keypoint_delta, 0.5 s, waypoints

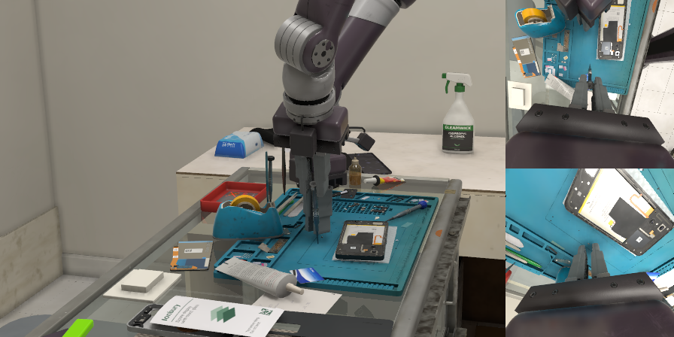R 92 458 1317, -1 100 -5, 53 -3 -85, 12. L 77 343 1165, 6 94 34, 93 7 -35, 14. Base. Camera 486, -1 26 96, 100 3 0

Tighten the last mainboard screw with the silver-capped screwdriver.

R495498499533500518474503513 L500500500487499505513501495 B500500500
